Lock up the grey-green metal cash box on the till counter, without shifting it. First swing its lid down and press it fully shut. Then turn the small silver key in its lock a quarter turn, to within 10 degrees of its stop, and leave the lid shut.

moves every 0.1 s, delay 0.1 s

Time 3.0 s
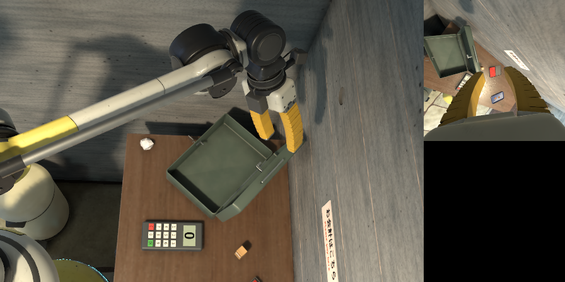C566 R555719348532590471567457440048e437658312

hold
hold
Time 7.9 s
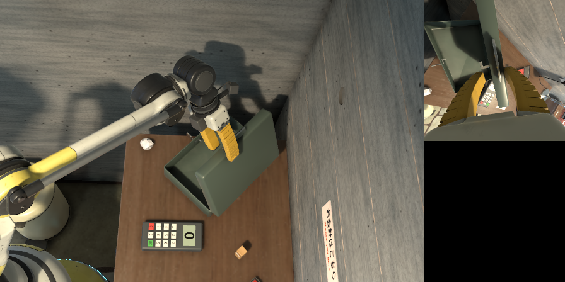C566 R527786372534589469565454440048e426704319

R466529528498500499500
R474536523498500498500
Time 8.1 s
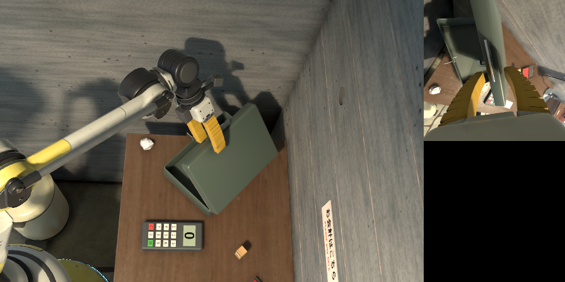C566 R520792378536588467564452441048e425705322

R480540517497500497500
R486539511496500496500
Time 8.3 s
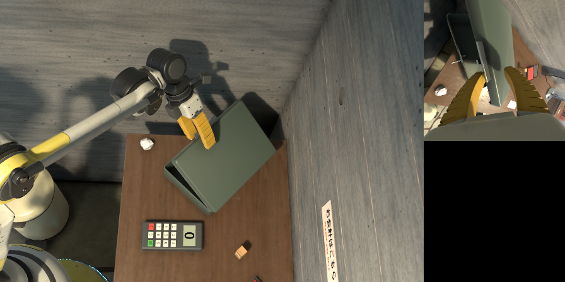C566 R516800383538586465563449442048e425707326

R490537509496500496500
R493532507497500496500
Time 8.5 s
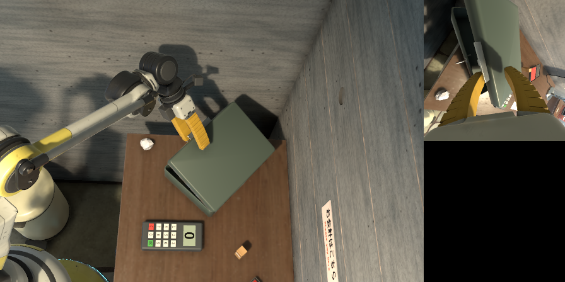C566 R513809385541583462561444444048e426710331

R496525504497500496500
R497521502497500496500
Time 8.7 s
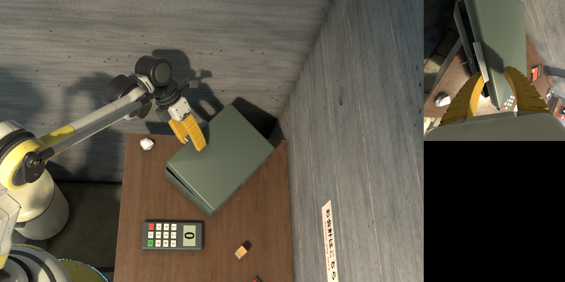C566 R513813386543581461560442445048e426711332

R498518502497500497500
R499515501497500498500
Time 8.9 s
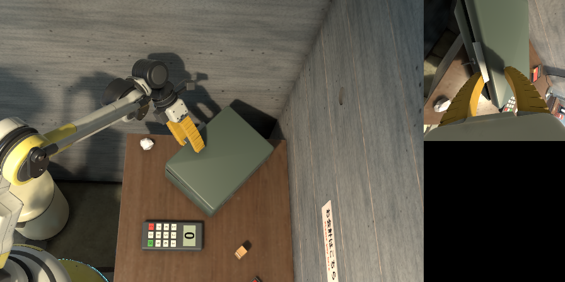C566 R512818386546578458558438447048e428715337

R500512500498501498500
R500510500
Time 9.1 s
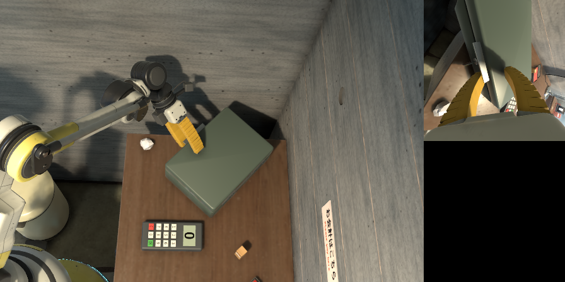C566 R512821386547577457557436448048e428717339

R500507500
R500506500500500500500
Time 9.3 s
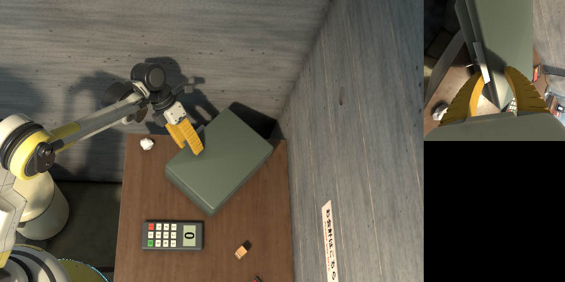C566 R512822386547576456556436448048e429717340

R500506500
hold
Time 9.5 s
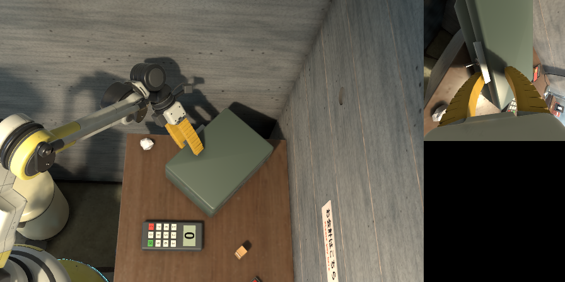C566 R512822386548576456555435448049e429718340

R500506500
hold
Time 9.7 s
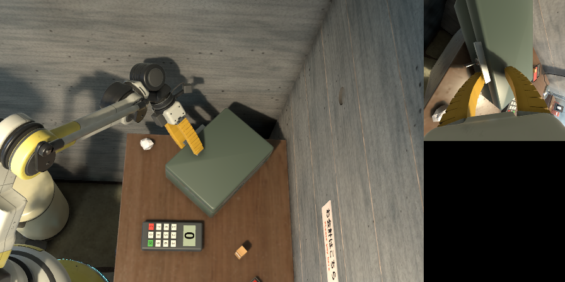C566 R512822386548576456555434449050e429718340

hold
R499502501
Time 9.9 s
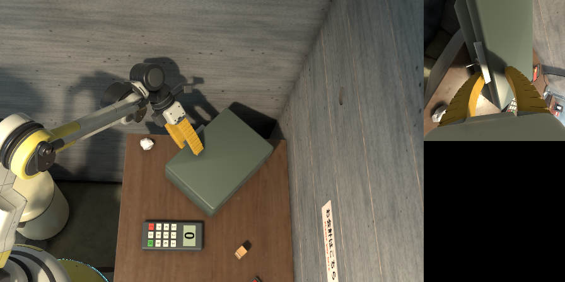C566 R512822386548575455555434449050e429718340

R497499503502498502500
R491495509502492504500
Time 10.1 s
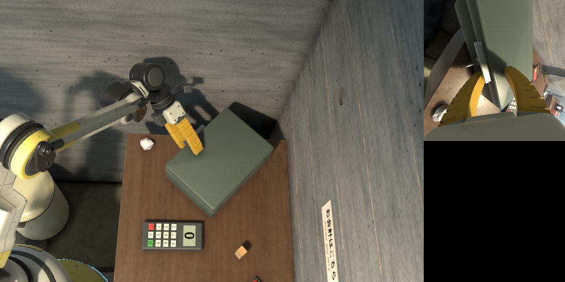C566 R512822387548576457556435449049e428717340

R485493514500485507500
R485494516495478509500
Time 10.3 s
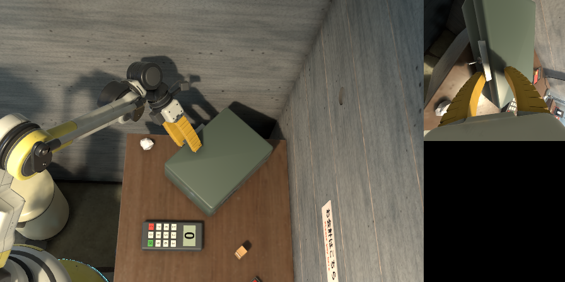C566 R509821390549578462564438455048e426715338

R488498515490472509480
R491502514487470509500
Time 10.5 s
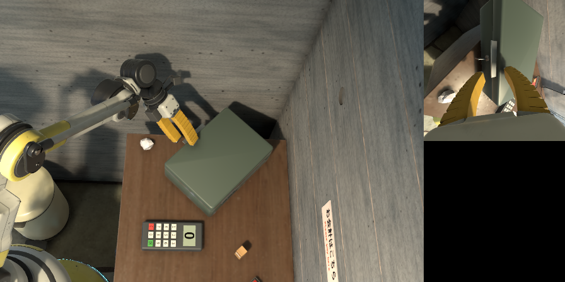C566 R506820393550580466576441473048e424714338

R493502512485470509500
R495503511484470508500
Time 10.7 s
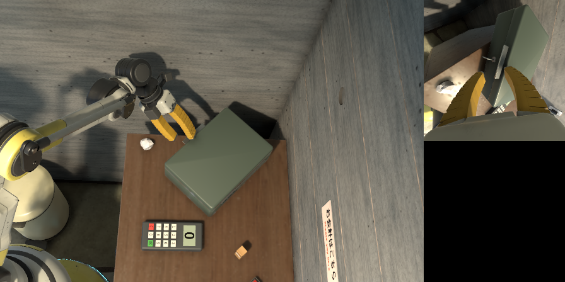C566 R505820396552580469583445497038e423713338

R496503511483471508500
R498503510482471508500
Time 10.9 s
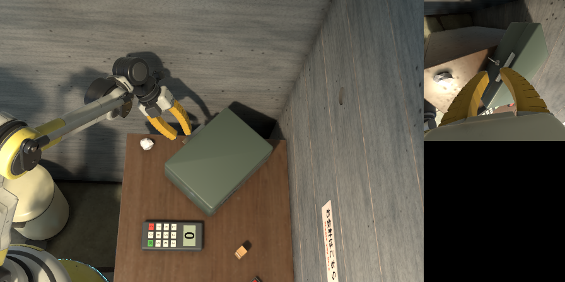C566 R504821398553580471585451522029e423714339

R501504509482471508500
R502506508483472507500
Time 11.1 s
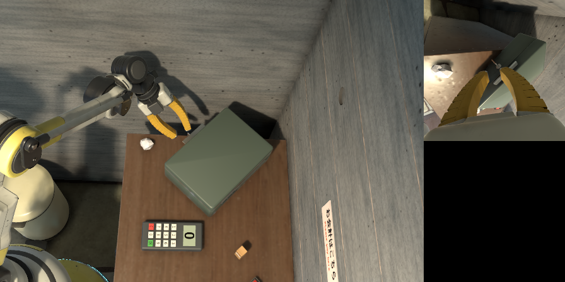C566 R504822400554579472580461546029e423715340

R503507507484475507500
R505508505486479506500
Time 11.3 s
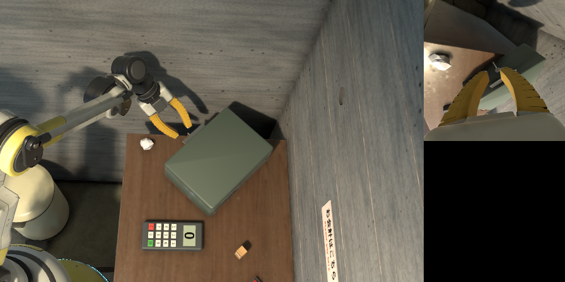C566 R505823402555579473572472564029e423716341

R506508503489484505500
R504506501494491503500
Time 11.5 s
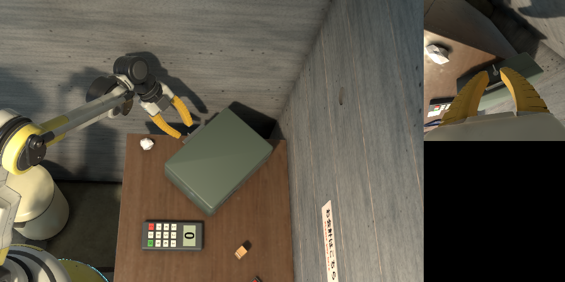C566 R506825402555579473564481574029e424717342

R503504500498496501500
hold
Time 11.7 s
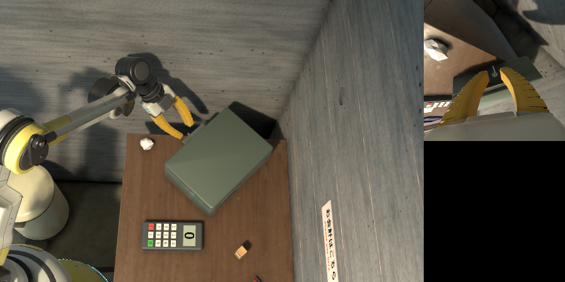C566 R506826402555579473562483577029e425718342

hold
R500501500
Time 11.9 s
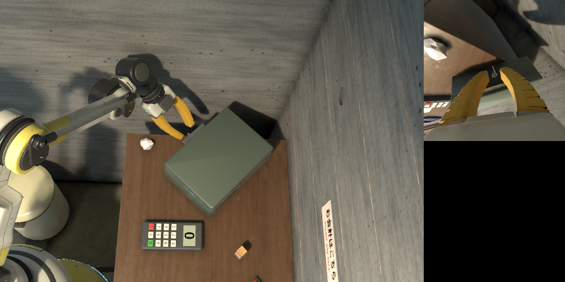C566 R507826402555579474561483577029e425718342

hold
hold
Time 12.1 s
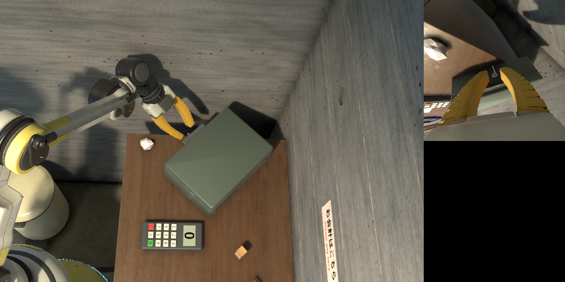C566 R507826402555579474562483577029e425718342

hold
R503504498499500500500
R506508497497500500500
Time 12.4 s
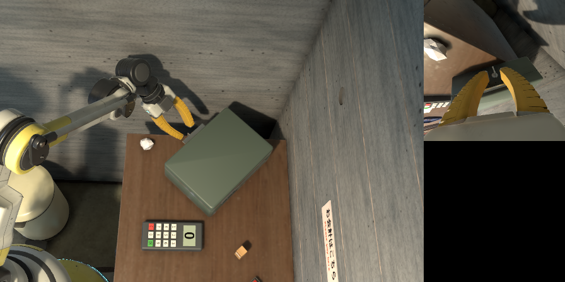C566 R507827402555579473562483577029e425718343

R509512496496500499500
R509514495496500499500
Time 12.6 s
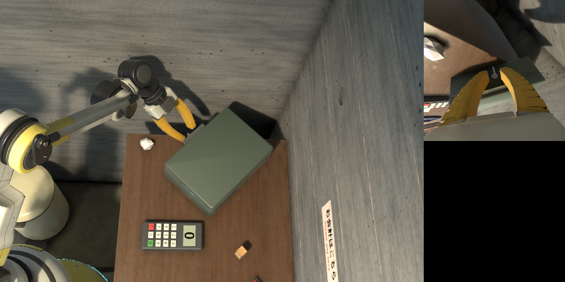C566 R509829401555578471562485577029e427720344

R507511495496500499500
R505507497
